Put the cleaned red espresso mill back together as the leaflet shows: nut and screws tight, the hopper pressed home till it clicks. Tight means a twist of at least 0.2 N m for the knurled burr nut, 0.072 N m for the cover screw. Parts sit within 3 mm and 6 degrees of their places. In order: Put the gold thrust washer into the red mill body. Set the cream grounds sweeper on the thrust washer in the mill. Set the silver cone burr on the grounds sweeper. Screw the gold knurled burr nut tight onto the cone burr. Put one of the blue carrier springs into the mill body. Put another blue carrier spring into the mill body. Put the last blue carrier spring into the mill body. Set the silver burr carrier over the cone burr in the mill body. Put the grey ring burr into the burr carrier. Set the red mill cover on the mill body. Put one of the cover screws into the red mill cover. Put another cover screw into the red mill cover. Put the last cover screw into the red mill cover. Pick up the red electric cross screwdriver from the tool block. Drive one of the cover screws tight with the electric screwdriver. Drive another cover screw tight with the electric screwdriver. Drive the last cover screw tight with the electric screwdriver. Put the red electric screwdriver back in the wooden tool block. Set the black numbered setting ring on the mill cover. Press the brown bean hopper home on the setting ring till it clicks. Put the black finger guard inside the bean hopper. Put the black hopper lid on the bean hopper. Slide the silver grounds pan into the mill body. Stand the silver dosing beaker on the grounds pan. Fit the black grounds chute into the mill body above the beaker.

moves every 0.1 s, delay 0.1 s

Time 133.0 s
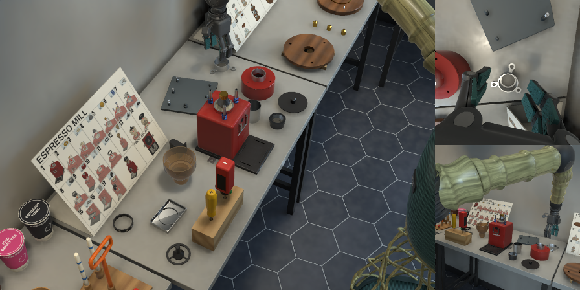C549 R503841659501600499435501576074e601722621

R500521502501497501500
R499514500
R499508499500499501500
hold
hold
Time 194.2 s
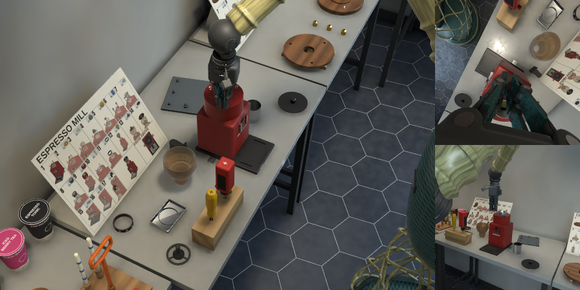C549 R505795551500600500402500522007e601673588

R500505500
R500505500
R500504499
R500504499
R500504500
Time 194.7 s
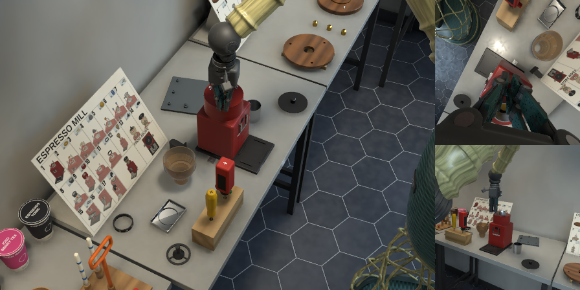C549 R505798551500600500402500522007e600674588

R500505500
R500505500
R500505499
R500503499
hold
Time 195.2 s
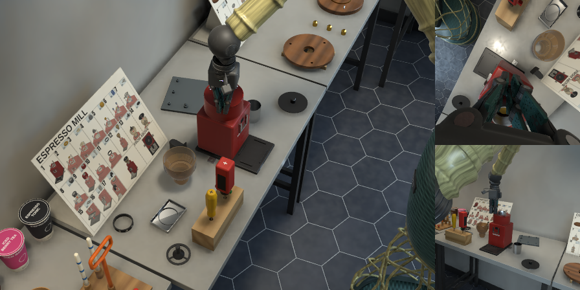C549 R505800551500600500402500522008e598675588

R501500499
hold
hold
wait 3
R501500499500500500510
R501500499500500500508
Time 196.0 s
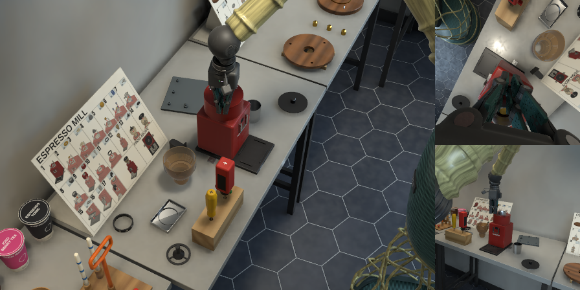C549 R505800551500600500402500522008e599675588

hold
hold
R500500500
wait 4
R500501500
hold
hold
R500496500
R500490499500501500500
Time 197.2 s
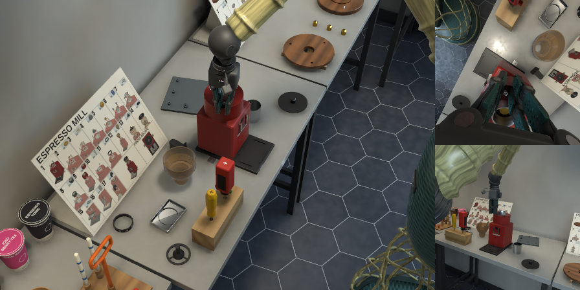C549 R505799551500600500402500522016e599675588

R500483489500503500500
R501480477500505500500
R501487462500507500500
R501496450500507500540
R501501445500507500540e484489466
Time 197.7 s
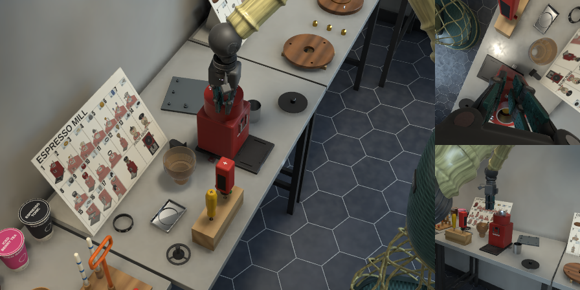C549 R506792539500600500405500530016e597668578

R502501445500507500540e484491466
R502501448500507500523
R501501451500507500500
R501501456499506500500
R501501462499505500500
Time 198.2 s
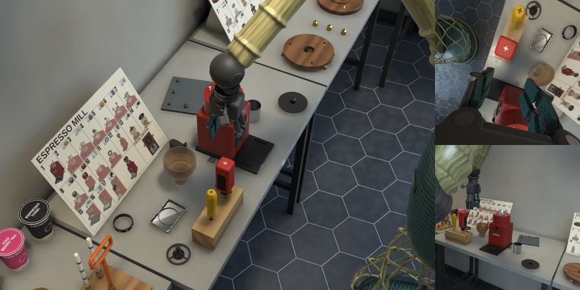C549 R506793511500600501409500542062e589663558

R501503473499504500500
R501505480499503500500
R500507489500502500500
R500506496
R500504499500501501500
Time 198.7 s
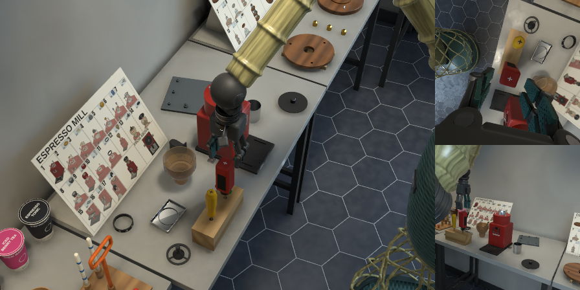C549 R506796500500600500412500547062e586663550

hold
hold
hold
hold
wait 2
R498505500
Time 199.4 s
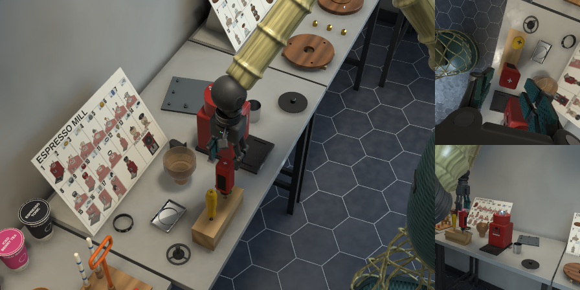C549 R506796500500600500412499548062e586662550

R496511500
R497520500499501499500e488512501
R498525500e486513501
R499526501500500500500e486512497
R500525500e487510495
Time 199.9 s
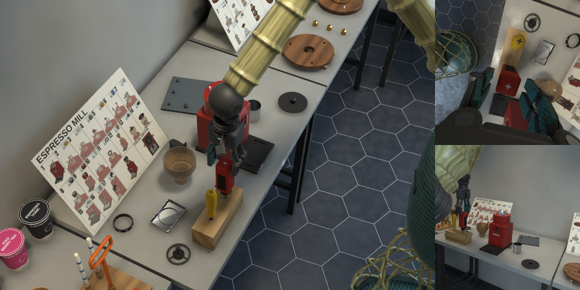C549 R505805500501600499413501549062e580668549

R501520499e490508496
R500513499
R500506500
hold
hold
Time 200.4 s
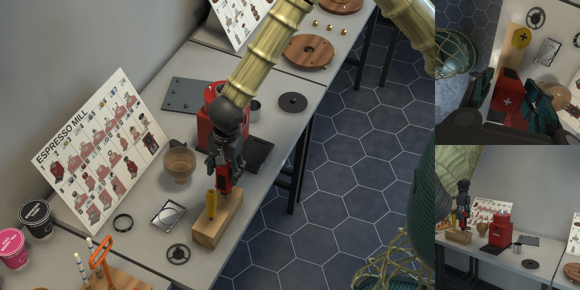C549 R505813500500600500413500549062e576671548

R500499500500500500460
R500499500500500500460
R500500500500500500460
R500500500500500500460
R500500500500500500490
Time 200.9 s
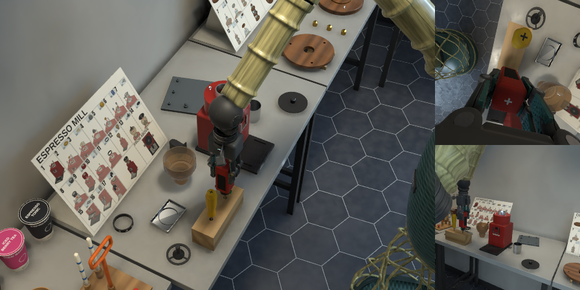C549 R505813500500600499413501549041e576671548

R500500500500500500490
R500500499500500500490
hold
hold
R500500500
hold
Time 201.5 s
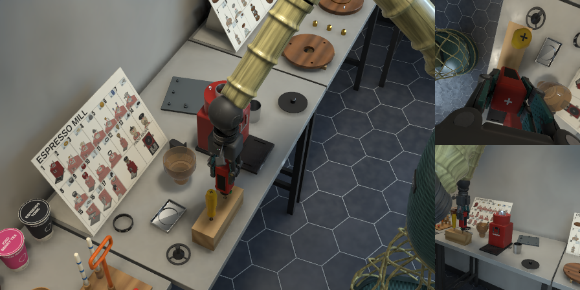C549 R505813500500600500413501549041e576671548

hold
hold
R500494500
R500488500
R500477500
R501468499
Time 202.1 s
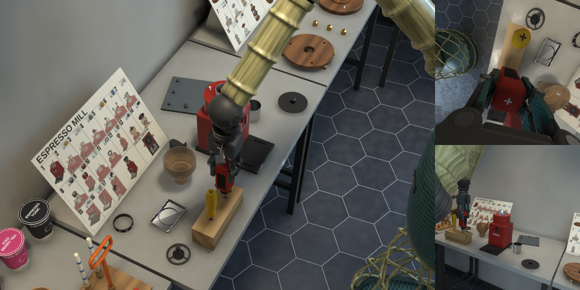C549 R505808500500600500413501549042e579668549

R501465499
R500464501
R497464506500500500500
R493462513e517492516
R488463525
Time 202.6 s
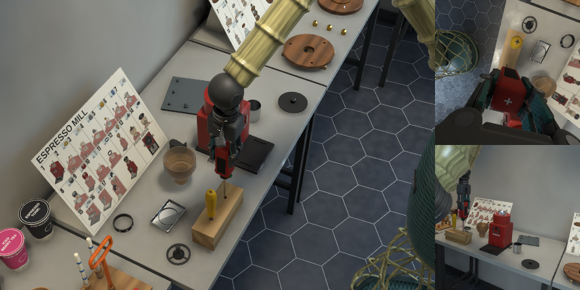C549 R504791502500600500413500548042e588662553

R483465535
R480467540
R481468540
R481467539
R481466539
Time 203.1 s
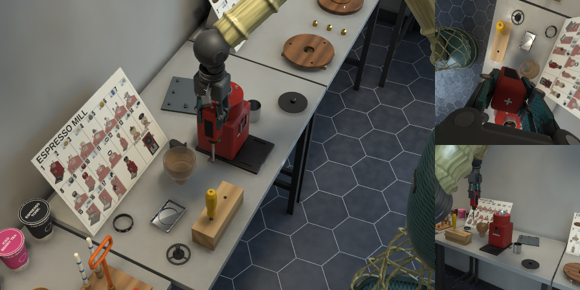C549 R495773521500600499413501549041e595662565

R482466540
R484468541e507505518
R490471544
R498475547
R506480547
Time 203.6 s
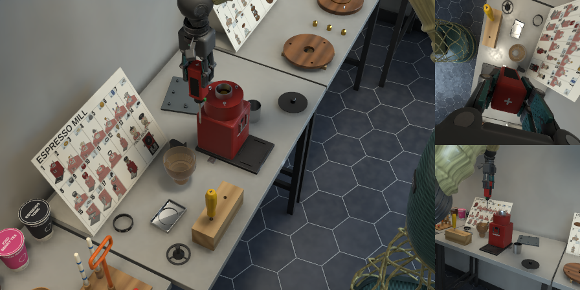C549 R488757544500600499413501549041e600664576

R511485545
R513489540e520503522
R513492534
R511496526
R508500519
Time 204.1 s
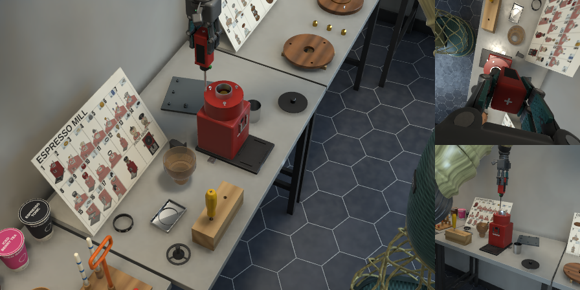C549 R494751568500600499413500549041e610665586

R504504509
R501505503
R500503500
hold
hold
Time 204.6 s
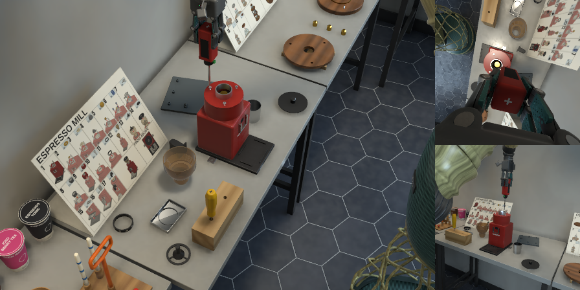C549 R495753571500600500413500549041e611666588

hold
hold
hold
R501498499
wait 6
R500498499
hold
hold
hold
R501499500
R501501501
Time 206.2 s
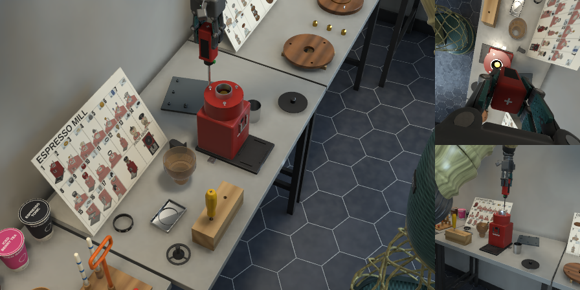C549 R495753571500600500413500549041e611666588

R501501502
R501501503
R501502503
R500502503
R500502502
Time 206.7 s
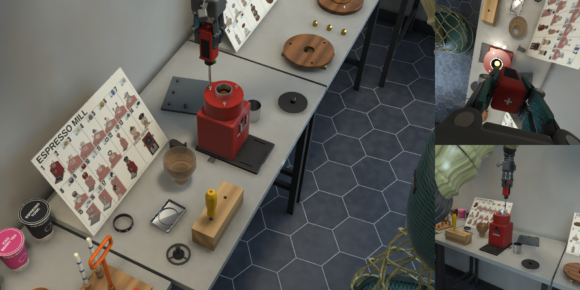C549 R495754572500600500413500549041e611667589

R500502501
R501502499
R501502499
R500501499
R500501499
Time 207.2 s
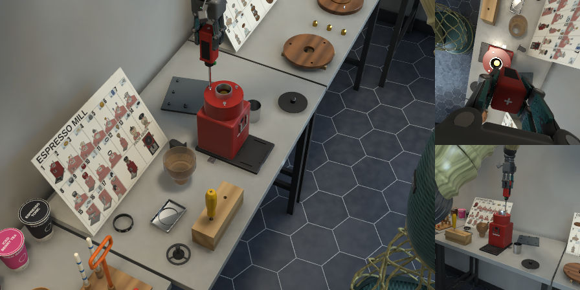C549 R495756573500600500413500549041e611667589

R500501499
R500498499
hold
hold
hold
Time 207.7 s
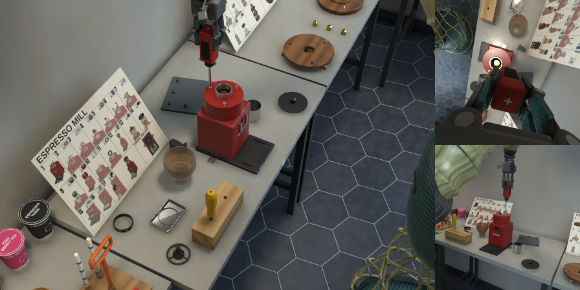C549 R495756573500600500413500549041e611667589

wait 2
R500499499
R500502499
R500505499
R500506500
R500507500
hold
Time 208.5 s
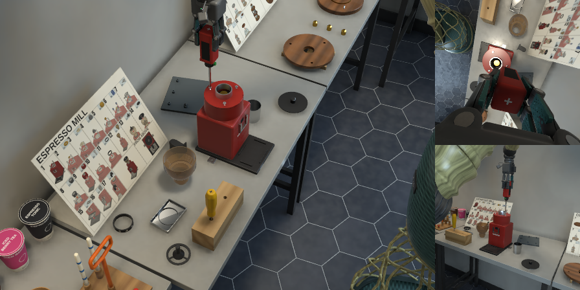C549 R495756573500600501413500549042e610667589

R500507500
hold
hold
hold
hold
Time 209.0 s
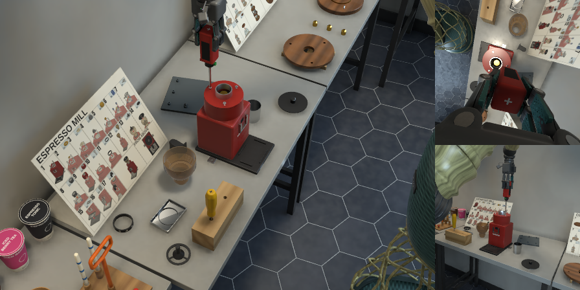C549 R495757573500600501413500548042e610667588

hold
hold
hold
R500507500
hold
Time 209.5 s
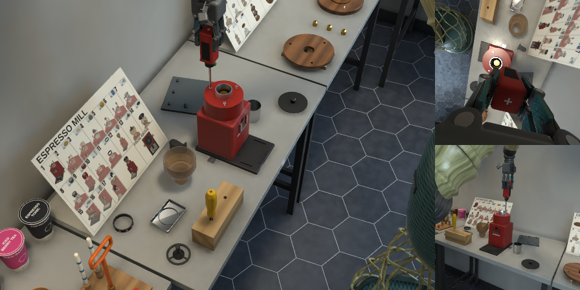C549 R495757573500600501413500549042e610667589

R500507500499501500500
hold
hold
hold
hold
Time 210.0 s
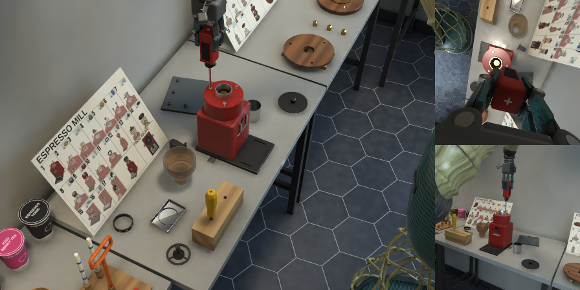C549 R495757573500600501413500549042e610667588

hold
R500507499
hold
hold
hold
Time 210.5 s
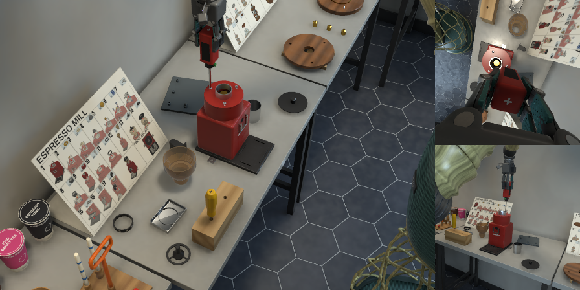C549 R495757573500600501413500549042e610667588

R500507500
hold
hold
hold
R500507500
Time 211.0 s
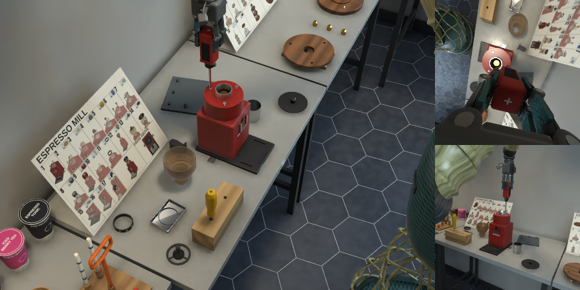C549 R495757573500600501413500549042e610667588

hold
hold
hold
hold
hold
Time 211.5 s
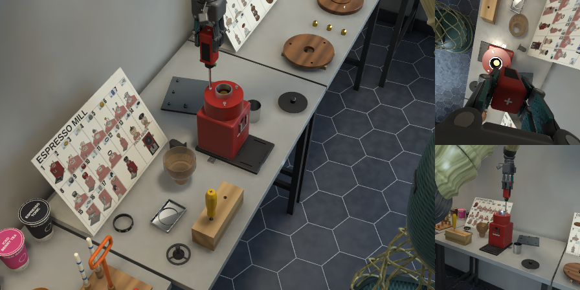C549 R495757573500600501412500548042e610667589

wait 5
R500508500
hold
R500507500
hold
hold
R500507500499502500500
hold
hold
hold
R500503500499500500500
R500500500499499500500
R500498499499499500500
